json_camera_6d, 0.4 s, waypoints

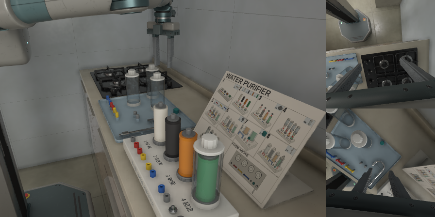R 1 -188 1061, 1 92 40, 81 23 -54, 54. L -471 -542 1433, 1 91 41, -38 -37 85, 128. Base. Camera 532, -1 -91 -40
{"right": {"position": [0.001, -0.188, 1.061], "rotation": [0.588, -0.327, 0.740, 0.809, 0.228, -0.542], "gripper": 0.054}, "left": {"position": [-0.471, -0.542, 1.433], "rotation": [-0.925, 0.161, -0.344, -0.380, -0.372, 0.847], "gripper": 0.128}, "base": [0.000, 0.000, 0.000]}

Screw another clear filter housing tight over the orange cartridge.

{"right": {"position": [-0.029, -0.225, 1.197], "rotation": [0.343, -0.382, 0.858, 0.939, 0.126, -0.319], "gripper": 0.054}, "left": {"position": [-0.471, -0.542, 1.434], "rotation": [-0.925, 0.162, -0.344, -0.380, -0.372, 0.847], "gripper": 0.128}, "base": [0.000, 0.000, 0.000]}
